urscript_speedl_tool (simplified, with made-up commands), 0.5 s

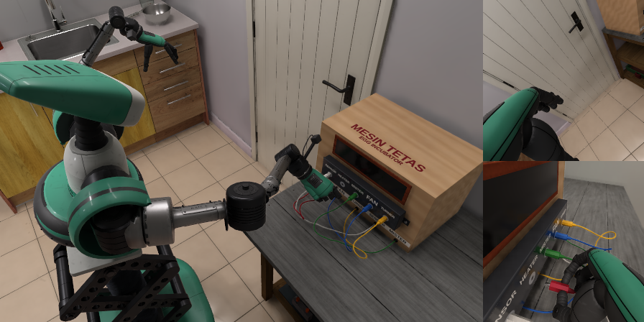R 259 940 805, 43 85 30, 56 1 -83, 3, tips 18 34 106, 19 59 108, 7 45 63, -10 43 56, -22 41 51. L -334 661 1218, 0 100 0, -90 0 -43, 96, tips 15 12 123, 21 -106 124, 4 -106 125, -13 -107 122, -28 -104 102. Base. Camera 1043, -3 69 72, 100 5 0

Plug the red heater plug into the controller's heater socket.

right: speedl(in_tool([0.017, 0.005, 0.013, 0.00, 0.00, 0.01]), a=5)
right: rq_move(255)
right: set_thumb([0.000, 0.000, 0.000])
right: set_index([0.000, 0.000, 0.000])
right: set_middle([0.000, 0.000, 0.000])
right: set_ring([0.000, 0.000, 0.000])
right: set_little([0.000, 0.000, 0.000])
left: speedl(in_tool([0.000, 0.000, 0.000, 0.00, 0.00, 0.00]), a=5)
left: rq_move(0)
left: set_thumb([0.000, 0.000, 0.000])
left: set_index([0.000, 0.000, 0.000])
left: set_middle([0.000, 0.000, 0.000])
left: set_ring([0.000, 0.000, 0.000])
left: set_little([0.000, 0.000, 0.000])
set_base([0.000, 0.000, 0.000])
